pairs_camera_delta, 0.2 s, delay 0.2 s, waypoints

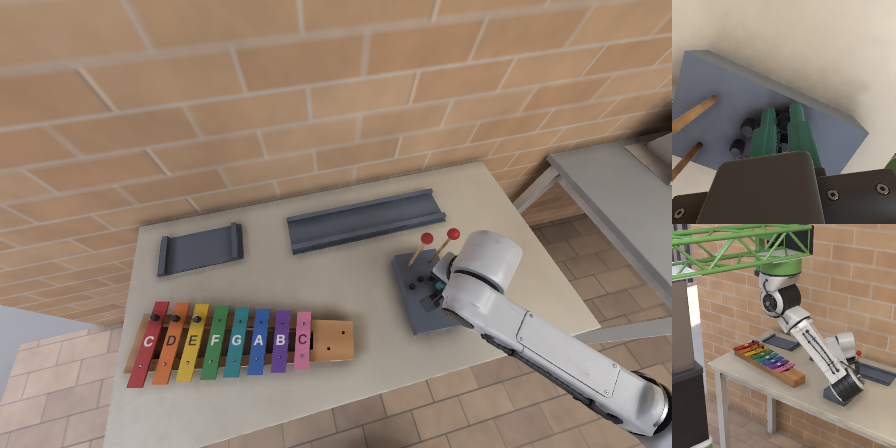R 254 144 588, 12 39 91, 71 60 -36, 13. Base. Camera 1422, 0 -51 -86

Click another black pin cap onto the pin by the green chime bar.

position x=-43 y=-10 z=-31 grip=-13 | base forward=+0 left=-1 turn_left=+0.0
